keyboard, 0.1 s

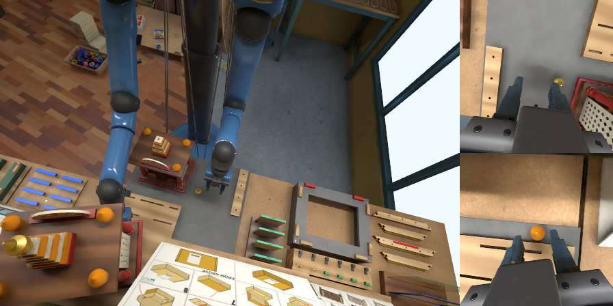R -293 967 121, 2 87 -50, -100 0 -4, 44. L 53 889 289, -6 97 -25, -97 0 22, 44. Base. Camera 1822, 11 89 45, 99 -13 0

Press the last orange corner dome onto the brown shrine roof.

R> f5 s4
